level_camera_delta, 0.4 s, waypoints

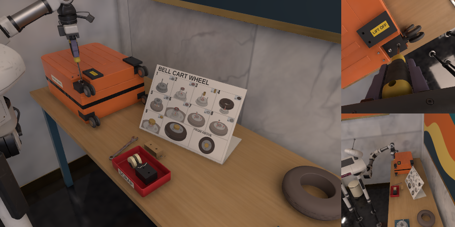R -395 403 1080, 1 100 0, 41 -1 -91, 33. Base. Camera 745, 0 55 84, 100 0 0

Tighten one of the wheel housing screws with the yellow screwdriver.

R502505503500616500468 B500500500
